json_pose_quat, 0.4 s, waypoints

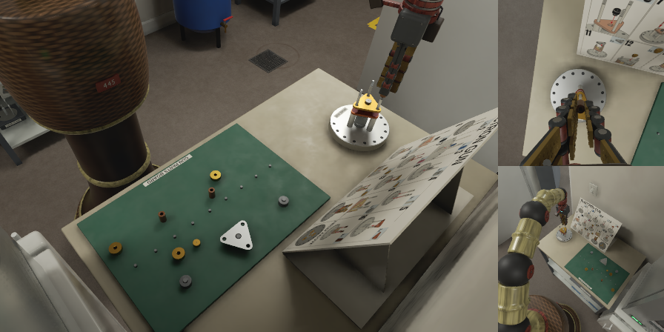R 684 430 166, -1 -1 -100, 26 -96 1, 10. Base. Camera 936 -236 666, -45 44 -78, 68 73 2
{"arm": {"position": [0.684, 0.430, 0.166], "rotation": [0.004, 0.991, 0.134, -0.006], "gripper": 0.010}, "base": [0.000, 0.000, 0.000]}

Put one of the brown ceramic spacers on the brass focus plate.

{"arm": {"position": [0.686, 0.430, 0.163], "rotation": [0.002, 0.991, 0.134, -0.002], "gripper": 0.000}}
